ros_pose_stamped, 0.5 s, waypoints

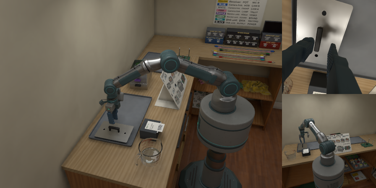R 695 263 106, -1 -1 -100, -4 -100 1, 34. Base. Camera 151 1312 1116, 26 -77 -58, -95 -30 -3
pose: {position: {x: 0.6949, y: 0.2629, z: 0.1056}, orientation: {x: 1.000, y: -0.020, z: -0.005, w: 0.003}}
gripper: {position: 0.0344}
base: {forward: 0.0000, left: 0.0000, turn_left: 0.000}

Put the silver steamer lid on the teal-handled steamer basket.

pose: {position: {x: 0.6948, y: 0.2800, z: 0.0712}, orientation: {x: 1.000, y: 0.008, z: -0.002, w: 0.001}}
base: {forward: 0.0000, left: -0.0001, turn_left: 0.000}
